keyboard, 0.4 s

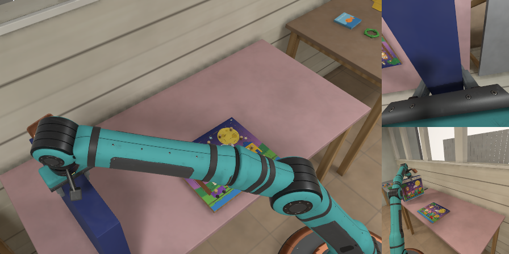R -296 770 474, -13 98 16, -77 0 -64, 59. Camera 1099, 0 76 66, 100 0 0

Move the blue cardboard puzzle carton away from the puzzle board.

> d61 r15 w41 q6 x10
